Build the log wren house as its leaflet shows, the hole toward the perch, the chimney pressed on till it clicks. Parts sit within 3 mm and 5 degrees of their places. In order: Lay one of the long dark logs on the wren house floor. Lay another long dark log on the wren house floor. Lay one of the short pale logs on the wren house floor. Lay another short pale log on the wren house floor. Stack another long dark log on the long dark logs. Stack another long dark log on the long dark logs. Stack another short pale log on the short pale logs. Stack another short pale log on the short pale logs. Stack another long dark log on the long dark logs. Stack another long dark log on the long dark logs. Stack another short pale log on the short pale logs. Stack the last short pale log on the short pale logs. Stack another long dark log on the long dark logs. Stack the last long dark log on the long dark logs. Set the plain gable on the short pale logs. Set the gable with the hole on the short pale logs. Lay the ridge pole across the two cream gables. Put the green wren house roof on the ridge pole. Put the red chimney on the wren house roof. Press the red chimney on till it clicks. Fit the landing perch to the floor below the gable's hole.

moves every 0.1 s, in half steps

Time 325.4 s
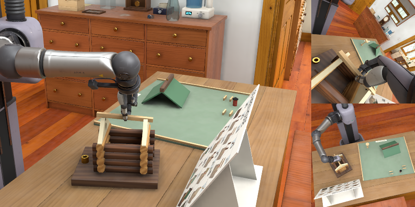C522 R481618508500600500504500600007t512528605i520548605m505548605r491535548e411576496

R498512501
R498510501
R498498501
hold
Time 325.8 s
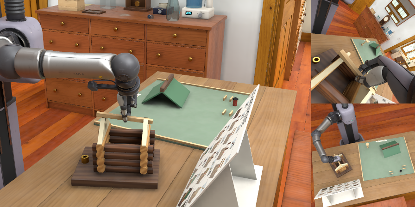C522 R481618508500600500504500600007t512528605i520548605m505548605r491535548e411576496

hold
R500498503t502513496i498493498r500501499
hold
hold
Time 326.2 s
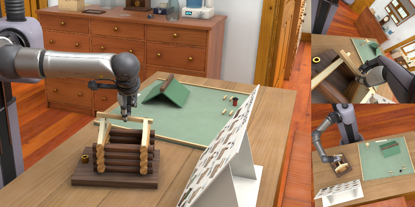C522 R481618508500600500504500600007t512528605i520548606m505548605r491536547e411576496

hold
R498498501
hold
R498498501500498500500
hold
R499500506
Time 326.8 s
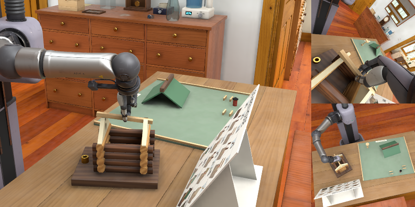C522 R481618508499600500504500600007t512528605i520548606m505548605r491536547e411576496

R499500506500502500500
R498500504500504500500
R498500501
hold
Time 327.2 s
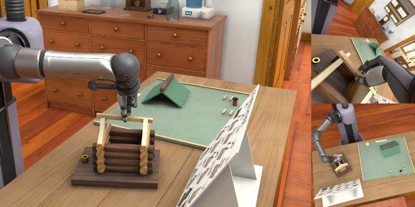C522 R481618508499600500505500600007t512528605i520548606m505548605r491536547e411576496

R498500501500498500500
R498502501
R498504501
R500506503
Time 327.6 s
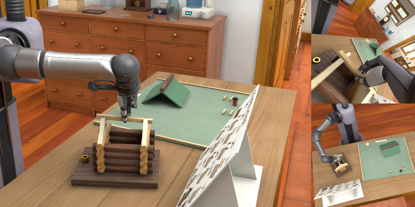C522 R481619508499600500504500600007t512528605i520548606m505548605r491536547e411576496

R500506503
hold
hold
hold
